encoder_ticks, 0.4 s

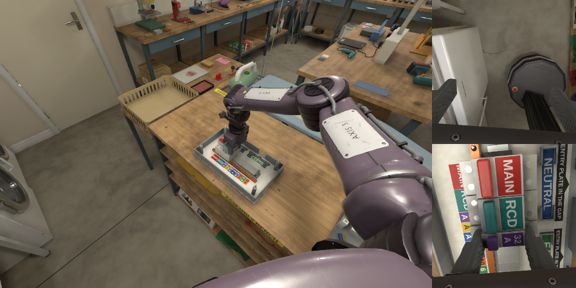R joints 86 28 -122 52 -60 17 -85, 602 -295 946, 0 0 -100, 43 -90 0, 44. L joints 5 128 -8 117 -69 32 132, 367 431 1220, 0 0 -100, 22 -98 0, 110. Torso joints 886. Base. Head -21 49. Camera 129 -27 1594, 61 -23 -75, -35 -94 0
3027,2363,665,2644,1361,2237,1078,44,2101,3501,1961,3382,1262,2413,3547,110,886,0,0,2048,1814,2602

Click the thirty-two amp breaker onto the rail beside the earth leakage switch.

3020,2356,663,2629,1364,2245,1073,34,2099,3501,1962,3381,1262,2413,3547,110,886,0,0,2048,1814,2602
